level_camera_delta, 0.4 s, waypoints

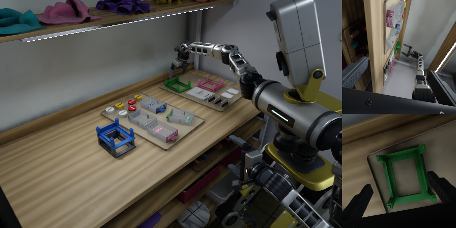R 44 640 1498, -23 94 25, 75 1 67, 102. L 223 592 689, -41 17 90, -7 -99 16, 110. Base. Camera 738, 0 53 85, 100 -1 0

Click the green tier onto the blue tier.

R507499513500500500500 L500500500 B500500500
